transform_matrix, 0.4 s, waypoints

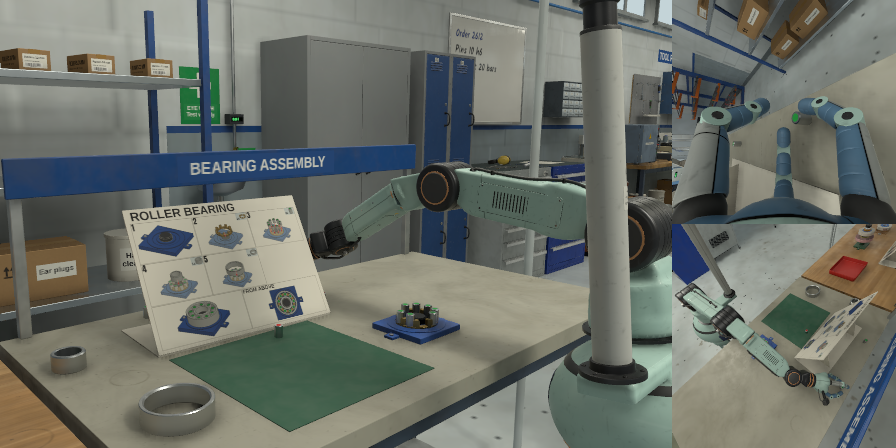R 862 141 934, 78 47 -42, -36 -21 -91, 38, tips 0 -27 147, 23 14 147, -24 13 146. Base. Camera -411 1052 1327, 72 -67 -17, -68 -73 1
matrix: 0.515 -0.359 0.779 0.862 -0.857 -0.214 0.468 0.141 -0.001 -0.909 -0.417 0.934; gripper: 0.038; thumb: 0.000 -0.027 0.147; index: 0.023 0.014 0.147; middle: -0.024 0.013 0.146
base: 0.000 0.000 0.000

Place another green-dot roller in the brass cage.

matrix: 0.517 -0.354 0.779 0.869 -0.856 -0.213 0.471 0.152 -0.001 -0.911 -0.413 0.932; gripper: 0.039; index: 0.023 0.014 0.146; middle: -0.024 0.013 0.147
